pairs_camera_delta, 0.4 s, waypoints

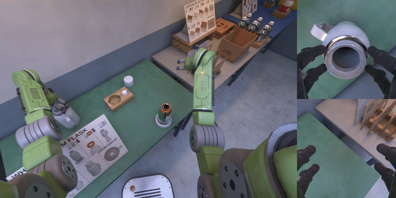R 236 -195 784, 5 -15 99, 100 6 -4, 100, tips 19 -58 146, 18 58 147, -18 58 146, -18 -58 146. L -534 57 787, 0 57 82, -99 -13 9, 68, tips 18 42 147, 18 -42 146, -18 -42 147, -18 42 147. Base. Camera 847, 0 -57 -82

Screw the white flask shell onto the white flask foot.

R: position x=+0 y=+0 z=+0 grip=-1 thumb thumb_x=+0 thumb_y=+0 thumb_z=+0 index index_x=+0 index_y=+0 index_z=-1 middle middle_x=+0 middle_y=+1 middle_z=+0 ring ring_x=+0 ring_y=+0 ring_z=+0 | L: position x=+0 y=+0 z=+0 grip=-18 thumb thumb_x=+0 thumb_y=-11 thumb_z=+0 index index_x=+0 index_y=+11 index_z=+0 middle middle_x=+0 middle_y=+11 middle_z=+0 ring ring_x=+0 ring_y=-11 ring_z=+0 | base forward=+0 left=+0 turn_left=+0.0
